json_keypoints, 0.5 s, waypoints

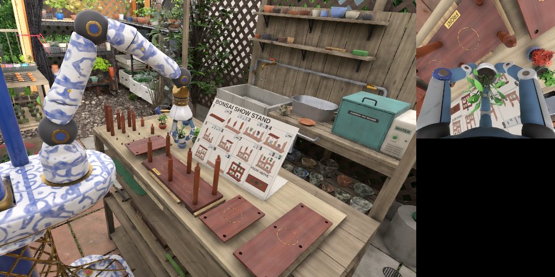R 479 -86 159, 1 -1 -100, 92 39 1, 38, tips 0 -27 146, 23 14 146, -24 14 146. Base. Camera -54 -847 640, 60 66 -46, 77 -64 8
{"arm": {"points": [476.9, -84.8, 279.1, 451.7, -96.8, 158.8, 505.3, -74.2, 159.4], "thumb": [0.0, -26.9, 145.9], "index": [23.5, 13.5, 145.7], "middle": [-23.6, 13.8, 145.6]}, "base": [0.0, 0.0, 0.000]}

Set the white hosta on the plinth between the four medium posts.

{"arm": {"points": [414.9, -99.0, 211.7, 395.3, -108.3, 91.7, 435.3, -91.4, 91.7], "thumb": [0.0, -17.7, 142.8], "index": [11.6, 7.3, 141.5], "middle": [-11.8, 6.5, 140.7]}, "base": [0.0, -0.1, 0.000]}
